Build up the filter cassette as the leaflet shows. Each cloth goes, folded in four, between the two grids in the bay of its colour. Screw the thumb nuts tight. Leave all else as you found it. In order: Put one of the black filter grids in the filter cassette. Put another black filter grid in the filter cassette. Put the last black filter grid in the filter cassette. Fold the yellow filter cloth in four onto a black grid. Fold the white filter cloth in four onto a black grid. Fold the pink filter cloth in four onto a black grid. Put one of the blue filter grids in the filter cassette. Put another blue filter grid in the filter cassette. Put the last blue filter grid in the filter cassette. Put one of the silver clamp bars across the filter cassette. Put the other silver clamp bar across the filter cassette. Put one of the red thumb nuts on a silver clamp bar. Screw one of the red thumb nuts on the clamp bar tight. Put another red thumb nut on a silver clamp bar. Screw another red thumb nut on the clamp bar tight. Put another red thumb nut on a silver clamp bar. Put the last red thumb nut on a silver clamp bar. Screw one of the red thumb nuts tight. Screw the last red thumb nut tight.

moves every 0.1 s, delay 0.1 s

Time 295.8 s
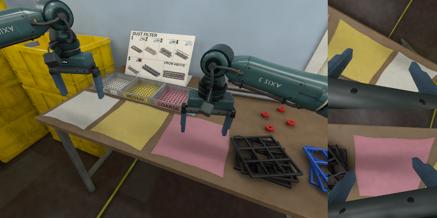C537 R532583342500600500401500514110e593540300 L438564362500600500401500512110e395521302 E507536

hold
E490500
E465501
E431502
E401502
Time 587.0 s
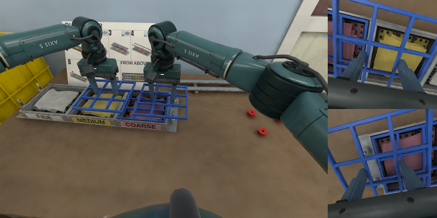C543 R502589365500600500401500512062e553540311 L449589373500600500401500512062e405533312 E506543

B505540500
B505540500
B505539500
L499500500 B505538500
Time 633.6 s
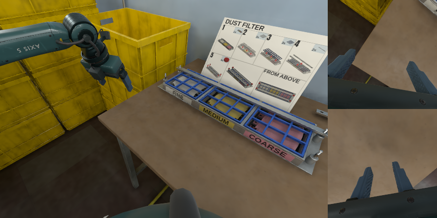C543 R696595220499600501599500512039e627531196 L460581373513594532593499464100e396531305 E506543

B494494512
B494495511
B494495510
B495496509
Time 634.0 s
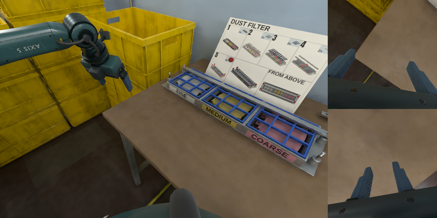C543 R696595220499600501599500512039e626531196 L460581373513594532593500464100e396531305 E506543

B496496508
B496497506
B497497505
B498498504
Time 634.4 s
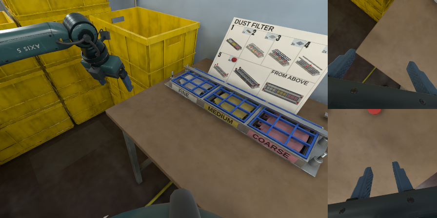C543 R696595220499600500599500512039e626531196 L460581373513594532593499464100e396531306 E506543

B499498503
hold
hold
hold
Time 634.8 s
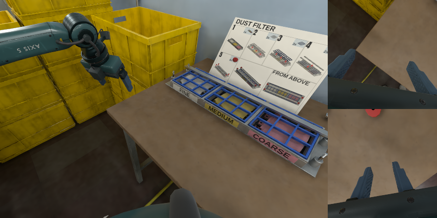C543 R696595220499600501599500512039e626531196 L460581373513594532593500464100e396531306 E506543

hold
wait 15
E507499
E527495
E557489
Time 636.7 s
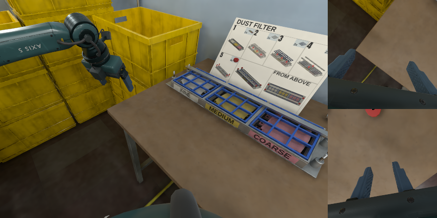C543 R696595217499600501599500511039e626531194 L462581374513594532593499463100e397531307 E506543

E590482
E620476
E641472
E653470
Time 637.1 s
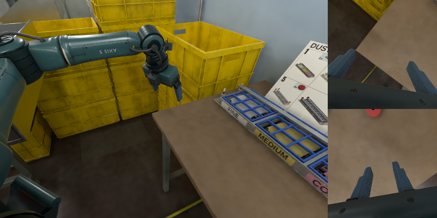C539 R676596145500600501596500474039e602532150 L516582378524594525572499431100e432532339 E528539

E654470
E644472
E623476
E593482
